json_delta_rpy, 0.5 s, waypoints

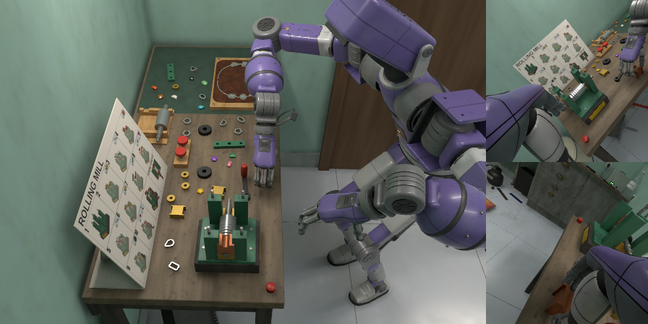R 438 -58 36, 0 0 -100, 44 90 0, 44, tips 15 17 124, 21 75 126, 4 76 125, -13 77 121. L 448 310 272, 0 0 -100, -77 64 0, 96, tips 15 12 123, 21 -106 124, 4 -106 125, -13 -107 122. Base. Camera 814 759 1095, -23 -63 -74, -94 35 -1

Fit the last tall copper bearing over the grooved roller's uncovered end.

{"right": {"position": {"x": 0.0, "y": 0.0, "z": 0.2}, "grip": 0.15, "thumb": {"thumb_x": 2.1, "thumb_y": 26.0, "thumb_z": -5.6}, "index": {"index_x": 0.0, "index_y": -16.4, "index_z": -3.6}, "middle": {"middle_x": 0.0, "middle_y": -9.9, "middle_z": -1.4}, "ring": {"ring_x": 0.0, "ring_y": -10.9, "ring_z": 0.1}}}
